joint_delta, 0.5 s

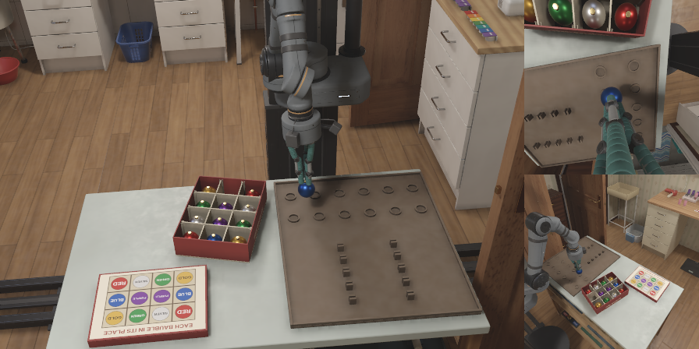R joints 35 -39 17 128 -4 37 48, 484 -54 130, 5 6 -100, -85 -53 -8, 9. Torso joints 774. Base. Camera 1796 -217 1164, -79 3 -61, 7 100 -4

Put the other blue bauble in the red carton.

R476419401622440513650499 B500500500
